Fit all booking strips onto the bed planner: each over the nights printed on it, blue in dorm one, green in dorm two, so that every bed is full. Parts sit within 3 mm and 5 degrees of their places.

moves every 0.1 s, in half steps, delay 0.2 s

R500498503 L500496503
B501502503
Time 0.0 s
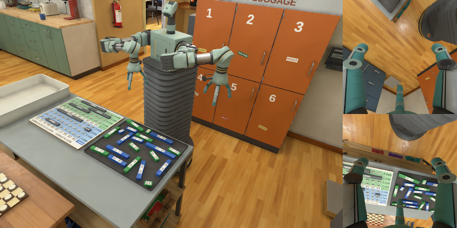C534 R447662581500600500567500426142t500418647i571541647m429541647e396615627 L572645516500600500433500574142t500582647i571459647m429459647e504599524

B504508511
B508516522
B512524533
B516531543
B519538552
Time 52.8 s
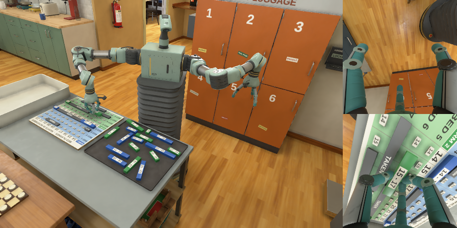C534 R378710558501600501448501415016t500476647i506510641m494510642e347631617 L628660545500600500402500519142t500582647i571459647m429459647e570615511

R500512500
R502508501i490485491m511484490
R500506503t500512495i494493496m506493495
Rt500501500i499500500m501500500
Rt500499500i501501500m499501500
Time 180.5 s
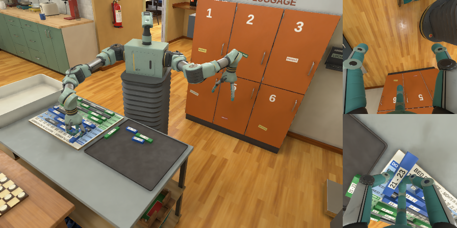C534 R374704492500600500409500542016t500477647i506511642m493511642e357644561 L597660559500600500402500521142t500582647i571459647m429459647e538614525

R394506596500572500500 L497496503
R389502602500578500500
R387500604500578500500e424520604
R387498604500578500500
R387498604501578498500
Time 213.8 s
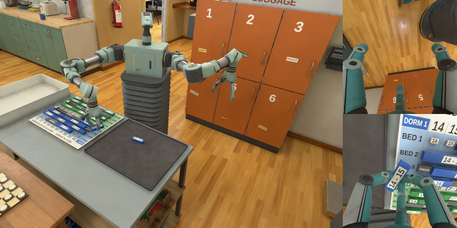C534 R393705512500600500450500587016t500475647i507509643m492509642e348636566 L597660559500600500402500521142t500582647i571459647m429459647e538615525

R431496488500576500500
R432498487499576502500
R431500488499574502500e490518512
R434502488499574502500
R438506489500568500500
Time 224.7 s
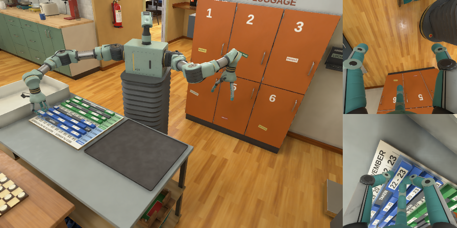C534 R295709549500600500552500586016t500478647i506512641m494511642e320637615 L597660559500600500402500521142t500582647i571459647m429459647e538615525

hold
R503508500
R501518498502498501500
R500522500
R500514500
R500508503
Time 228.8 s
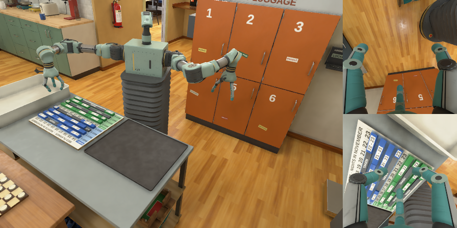C534 R312677576500600500551500586062t500461647i534520647m466519646e318628646 L597660559500600500402500521142t500582647i571459647m429459647e538615525

hold
hold
hold
hold
hold
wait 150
done
